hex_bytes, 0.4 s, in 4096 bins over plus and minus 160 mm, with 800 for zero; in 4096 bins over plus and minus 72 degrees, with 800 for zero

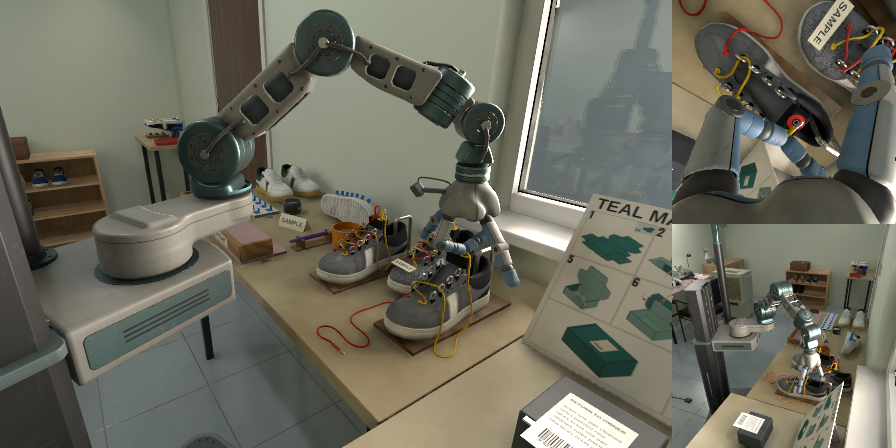R 250 328 681, 2 100 0, 90 -2 44, 0, tips 0 -8 127, 117 0 144, 0 8 127, -117 0 144. Base. Camera 456, 0 35 94, 100 0 0

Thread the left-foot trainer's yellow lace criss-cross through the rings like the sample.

7745AD87360D7D983BFFF8008137F578A8008578007E47E683B80082D800800800
